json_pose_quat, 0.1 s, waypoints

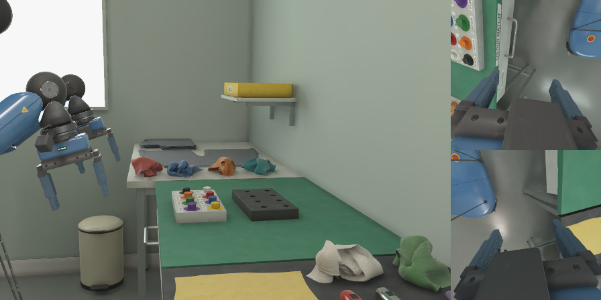R 332 -131 940, 25 0 -97, 97 0 25, 94. L 344 237 943, 31 0 -95, -95 1 -31, 94. Base. Camera 450 -1079 1181, 19 97 -15, 98 -19 1
{"right": {"position": [0.332, -0.131, 0.940], "rotation": [0.087, 0.702, 0.701, 0.089], "gripper": 0.094}, "left": {"position": [0.344, 0.237, 0.943], "rotation": [0.112, -0.696, 0.701, -0.110], "gripper": 0.094}, "base": [0.000, 0.000, 0.000]}

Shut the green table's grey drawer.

{"done": true}
